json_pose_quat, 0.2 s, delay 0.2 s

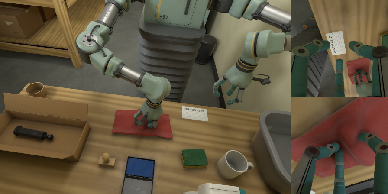R 473 -50 16, 1 -6 -100, -83 -56 3, 29, tips 0 -9 146, 43 25 150, -8 5 146. L 399 251 181, 1 0 -100, 95 32 0, 43, tips 0 29 147, 26 -15 147, -26 -15 147. Camera 890 -54 676, -66 -3 -75, -12 99 6
{"right": {"position": [0.473, -0.050, 0.016], "rotation": [0.026, 0.884, -0.467, 0.019], "gripper": 0.029, "thumb": [0.000, -0.009, 0.146], "index": [0.043, 0.025, 0.150], "middle": [-0.008, 0.005, 0.146]}, "left": {"position": [0.399, 0.251, 0.181], "rotation": [0.002, 0.583, 0.813, 0.001], "gripper": 0.043, "thumb": [0.000, 0.029, 0.147], "index": [0.026, -0.015, 0.147], "middle": [-0.026, -0.015, 0.147]}}

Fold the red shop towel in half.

{"right": {"position": [0.472, -0.050, 0.010], "rotation": [0.023, 0.884, -0.466, 0.014], "gripper": 0.012, "index": [0.025, 0.014, 0.150], "middle": [-0.009, 0.005, 0.147]}, "left": {"rotation": [0.002, 0.582, 0.813, 0.002]}}
